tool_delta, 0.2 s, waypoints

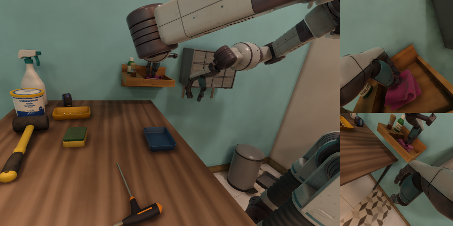R 161 240 924, -1 100 0, -71 -1 70, 41, tips 22 28 153, 30 89 155, 6 89 154. L -97 179 1132, -12 94 32, 33 34 -88, 0, tips 26 -44 154, 29 -65 156, 5 -58 153. Base. Camera 356, 4 35 93, 99 -11 0

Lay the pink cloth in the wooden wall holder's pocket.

R500501500500500500499t500499500m500501500 L500499499500500500500t500462484i499527488m502508495 B500500500
